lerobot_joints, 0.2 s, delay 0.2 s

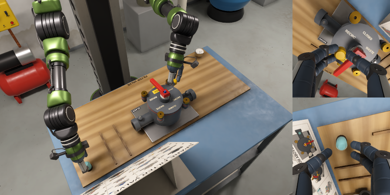R joints 20 26 50 14 -38 158, 639 -410 87, -1 0 -100, -99 11 1, 36, tips 0 -27 145, 12 26 147, -12 26 146. L joints -14 14 89 27 -74 135, 578 52 215, 1 1 -100, 54 -84 0, 14, tips 0 16 145, 12 -14 147, -12 -16 147. Torso joints 811. Base. Camera 1060 -338 903, -54 28 -79, 52 86 -5
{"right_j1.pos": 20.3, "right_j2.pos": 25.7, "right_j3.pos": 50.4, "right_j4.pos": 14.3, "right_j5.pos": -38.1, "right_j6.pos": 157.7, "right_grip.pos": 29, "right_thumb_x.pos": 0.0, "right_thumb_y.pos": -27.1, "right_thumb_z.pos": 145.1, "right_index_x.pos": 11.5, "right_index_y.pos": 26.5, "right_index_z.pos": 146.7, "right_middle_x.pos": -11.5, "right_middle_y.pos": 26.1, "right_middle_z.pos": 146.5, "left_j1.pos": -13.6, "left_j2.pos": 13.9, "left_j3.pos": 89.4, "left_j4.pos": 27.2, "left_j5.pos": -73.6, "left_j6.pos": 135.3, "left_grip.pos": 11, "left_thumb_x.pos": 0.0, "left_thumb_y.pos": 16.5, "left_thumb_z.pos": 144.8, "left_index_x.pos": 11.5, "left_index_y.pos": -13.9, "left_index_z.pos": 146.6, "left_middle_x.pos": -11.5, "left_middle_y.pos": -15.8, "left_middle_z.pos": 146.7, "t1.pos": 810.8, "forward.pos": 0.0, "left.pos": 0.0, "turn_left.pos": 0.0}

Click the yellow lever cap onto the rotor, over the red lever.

{"right_j1.pos": 20.3, "right_j2.pos": 25.6, "right_j3.pos": 50.6, "right_j4.pos": 14.3, "right_j5.pos": -38.2, "right_j6.pos": 157.7, "right_grip.pos": 29, "right_thumb_x.pos": 0.0, "right_thumb_y.pos": -27.3, "right_thumb_z.pos": 145.2, "right_index_x.pos": 11.5, "right_index_y.pos": 26.9, "right_index_z.pos": 146.7, "right_middle_x.pos": -11.5, "right_middle_y.pos": 26.4, "right_middle_z.pos": 146.5, "left_j1.pos": -19.5, "left_j2.pos": 17.5, "left_j3.pos": 87.7, "left_j4.pos": 24.2, "left_j5.pos": -72.8, "left_j6.pos": 141.5, "left_grip.pos": 0, "left_thumb_x.pos": 0.0, "left_thumb_y.pos": 4.9, "left_thumb_z.pos": 140.2, "left_index_x.pos": 11.5, "left_index_y.pos": -4.6, "left_index_z.pos": 143.4, "left_middle_x.pos": -11.5, "left_middle_y.pos": -5.3, "left_middle_z.pos": 143.1, "t1.pos": 810.7, "forward.pos": 0.0, "left.pos": 0.0, "turn_left.pos": 0.0}
